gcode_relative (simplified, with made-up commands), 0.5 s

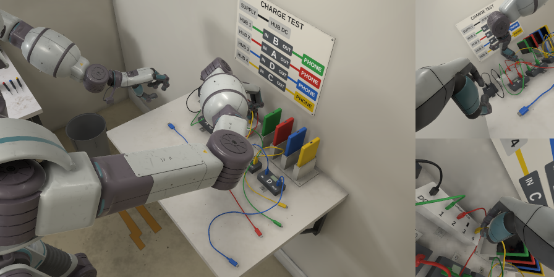R 838 51 889, 1 -37 -93, 100 -2 2, 0, tips 24 55 151, 29 72 152, 8 55 93. L 611 326 930, 55 -15 -82, -79 22 -57, 13, tips 25 -34 133, 26 -82 135, 8 -54 92. Base. Camera 73 -696 1882, 41 55 -73, 80 -60 0

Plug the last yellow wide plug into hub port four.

T1 G91 G1 X0.5 Y0.0 Z-3.8
